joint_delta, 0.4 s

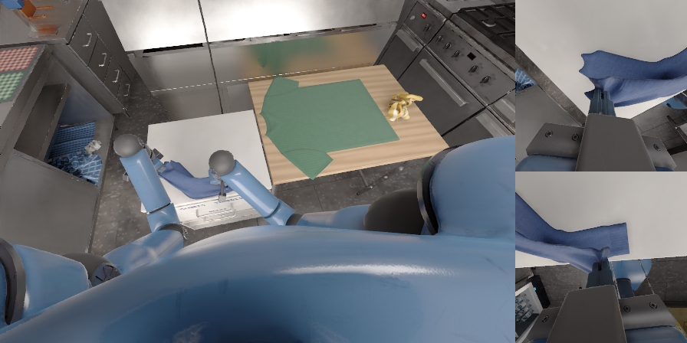R joints -43 9 112 0 -110 40, 388 76 953, 14 13 -98, 6 -99 -12, 4. L joints 16 12 108 0 -110 -67, 505 334 953, 16 5 -99, -77 -62 -16, 3. Torso joints 730. Base. Camera 90 -12 1634, 43 -8 -90, -18 -98 0

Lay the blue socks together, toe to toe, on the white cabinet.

R519545354501505485496 L488552338501518514497 B500500500
